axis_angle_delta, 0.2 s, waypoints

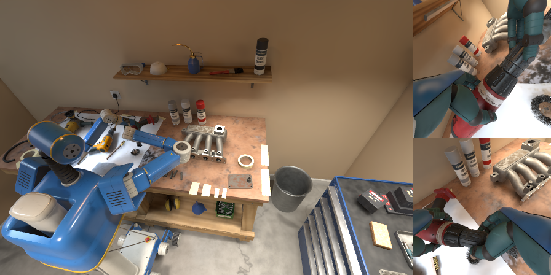R 528 -19 142, 31 70 -65, 48 -70 -53, 34, tips 15 20 125, 21 70 126, 4 68 125. L 623 63 117, 8 2 -100, -66 75 -4, 54, tips 16 -13 125, 26 -81 126, 6 -84 126. Base. Camera -309 -722 1064, 69 18 -70, 19 -98 -7

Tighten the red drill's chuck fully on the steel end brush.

right position: 0.3 0.2 2.2; rotation: -0.68 -0.65 0.35 10.1; gripper: 1.7; thumb: 0.0 0.8 -0.1; index: 0.0 -0.6 -0.1; middle: 0.0 -0.1 0.0
left position: 0.1 0.3 2.8; rotation: -0.28 -0.73 0.62 2.4; gripper: 3.9; thumb: 0.4 -5.5 -2.4; index: -0.6 3.9 -1.3; middle: -0.1 2.3 -0.6
base: 0.0 0.0 0.0
